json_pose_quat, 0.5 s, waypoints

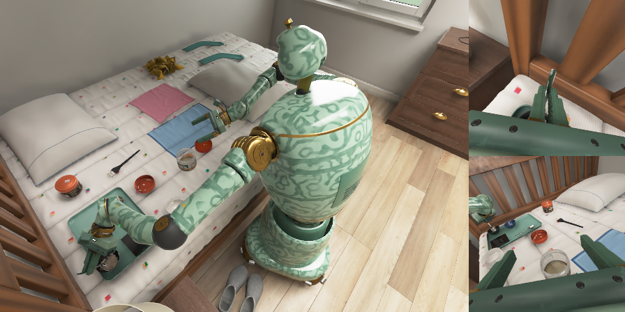R 502 213 211, 35 88 -32, 93 -37 0, 110. L 296 801 99, -37 72 -58, 89 46 0, 7. Base. Camera -158 587 923, 48 -44 -76, -65 -76 2
{"right": {"position": [0.502, 0.213, 0.211], "rotation": [0.328, -0.673, -0.453, -0.484], "gripper": 0.110}, "left": {"position": [0.296, 0.801, 0.099], "rotation": [0.391, -0.464, -0.758, -0.238], "gripper": 0.007}, "base": [0.000, 0.000, 0.000]}

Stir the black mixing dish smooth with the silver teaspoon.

{"left": {"position": [0.271, 0.787, 0.094], "rotation": [0.355, -0.419, -0.815, -0.185], "gripper": 0.000}}
